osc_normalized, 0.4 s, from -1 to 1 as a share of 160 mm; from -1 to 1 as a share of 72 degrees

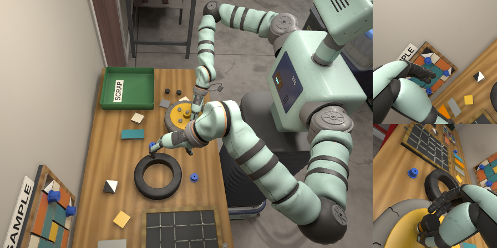R 355 -55 1008, -2 -1 -100, 43 90 -2, 32, tips 12 17 105, 20 62 105, 6 61 105. L 488 280 1309, -1 0 -100, -100 0 1, 81, tips 13 10 103, 20 -89 104, 5 -89 105. Base. Camera 523 581 1898, -11 -55 -83, -99 7 9

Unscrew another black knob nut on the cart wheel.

[0.007, -0.011, 0.000, -0.001, -0.004, -0.661, 0.24, 0.001, 0.007, 0.000, 0.000, 0.000, 0.000, 0.000, -0.006, 0.000, -0.004, -0.011, 0.003, 0.000, 0.000, 0.000, -1.00, 0.000, 0.000, 0.000, 0.000, 0.000, 0.000, 0.000, 0.000, 0.000, 0.000, 0.000, 0.000]
